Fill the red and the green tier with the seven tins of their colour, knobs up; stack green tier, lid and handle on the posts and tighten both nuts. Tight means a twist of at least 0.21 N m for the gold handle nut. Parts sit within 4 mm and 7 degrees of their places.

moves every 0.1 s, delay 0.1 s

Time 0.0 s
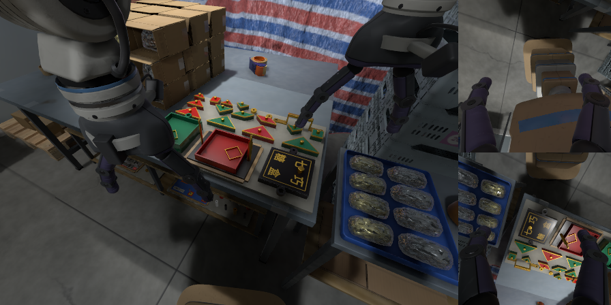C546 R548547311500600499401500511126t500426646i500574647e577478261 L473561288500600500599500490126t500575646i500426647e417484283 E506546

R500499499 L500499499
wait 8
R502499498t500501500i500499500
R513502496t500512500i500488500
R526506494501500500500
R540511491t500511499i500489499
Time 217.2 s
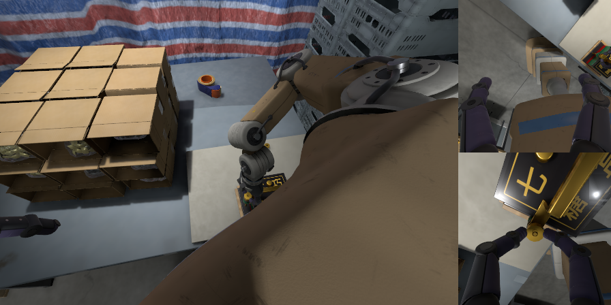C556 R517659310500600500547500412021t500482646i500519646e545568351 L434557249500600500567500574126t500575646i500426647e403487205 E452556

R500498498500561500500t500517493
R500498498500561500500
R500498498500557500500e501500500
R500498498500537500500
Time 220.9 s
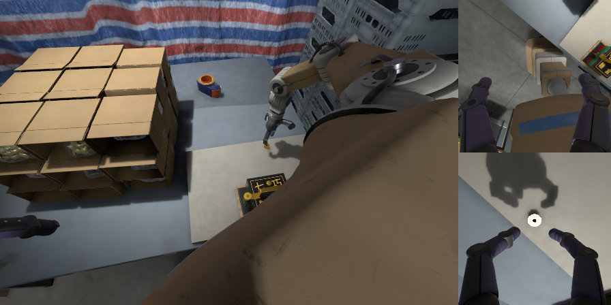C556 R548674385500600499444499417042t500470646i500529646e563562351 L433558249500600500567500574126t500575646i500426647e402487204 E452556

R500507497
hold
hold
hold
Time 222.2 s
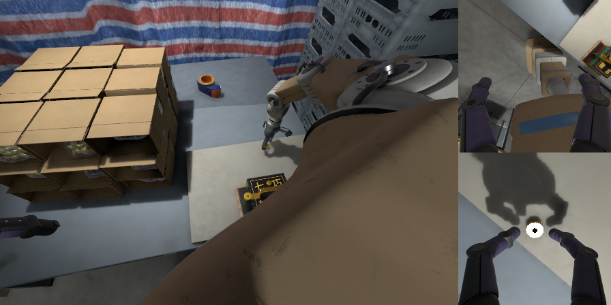C556 R548684384500600500444500417042t500470646i500529646e557569349 L433558249500600500567500574126t500575646i500426647e402487204 E452556

R500505499
Rt500505500
Rt500505500i500495500
Rt500505500i500495500
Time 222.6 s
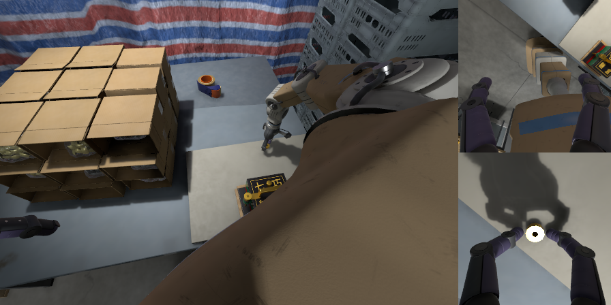C556 R548686385500600500444500417032t500476646i500525646e555573348 L433558249500600500567500574126t500575646i500426647e402487204 E452556

Rt500505500
Rt500505500i500495500
Rt500505500i500495500
Rt500503499i500495499
Rt500509496i500486494
Rt500515493i500477490
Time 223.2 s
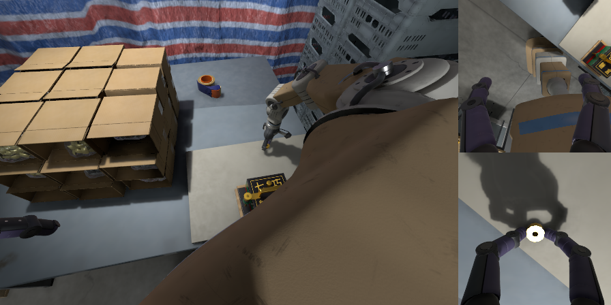C556 R548686385500600500444500417023t500481647i500520647e555573348 L433558249500600500567500574126t500575646i500426647e402487204 E452556

Rt500517493i500475489
R500495498t500517493
R500482498
R500466498
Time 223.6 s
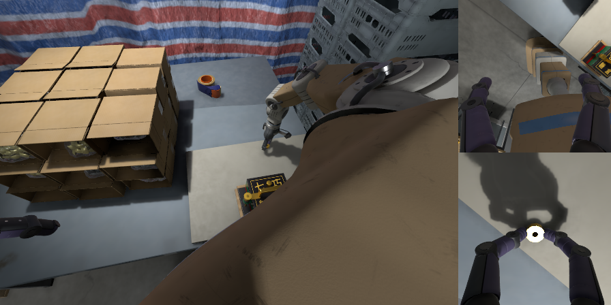C556 R548686385500600500444500417020t500482646i500519646e555572348 L433558249500600500567500574126t500575646i500426647e402487204 E452556

R501450498500498499500
R501442497499496500500
R502445492499492500500
R503454486499488500500
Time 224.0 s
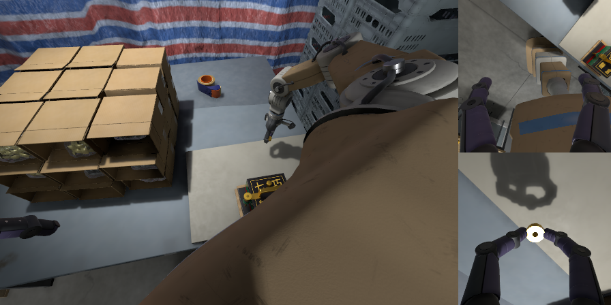C556 R548668384500600501446501416020t500482646i500519646e568557351 L433558249500600500567500574126t500575646i500426647e402487204 E452556

R505467478499487500500
R507478470499488500500
R509488459499486500500
R511495449499484500500
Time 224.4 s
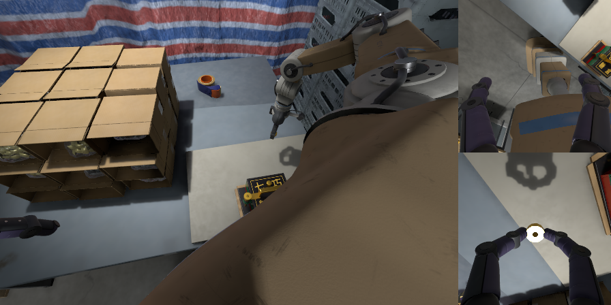C556 R549654378500600501460501409020t500482646i500519646e580547348 L433558249500600500567500574126t500575646i500426647e402487204 E452556

R513498441499481500500
R514498437499480500500
R514498436500480500500
R514499436500480500500
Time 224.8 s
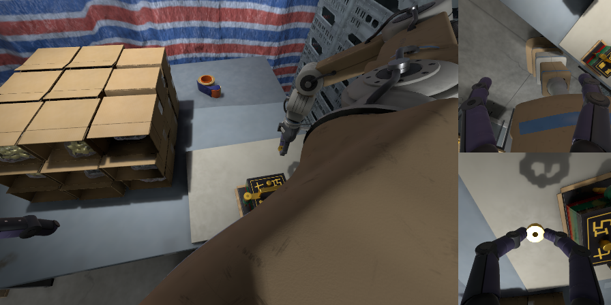C556 R554652354500600500487500401020t500482646i500519646e590542342 L433558249500600500567500574126t500575646i500426647e402487204 E452556

R513499437499480500500
R513499438499480501500
R511498448499484501500
R509498462499489500500
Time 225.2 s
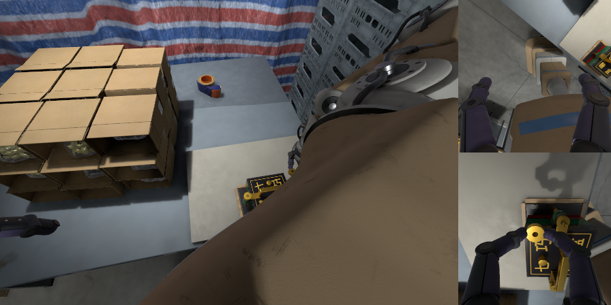C556 R560652327500600500517500401020t500482646i500519646e595539339 L433558249500600500567500574126t500575646i500426647e402487204 E452556

R505498479500494500500
R501499492
R500499498
R500499498499500500500
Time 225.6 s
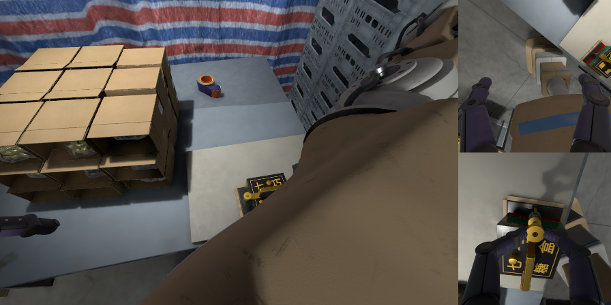C556 R562652318500600500527500404020t500482646i500519646e595539338 L433558249500600500567500574126t500575646i500426647e402487205 E452556

hold
R500498499
hold
R500499499
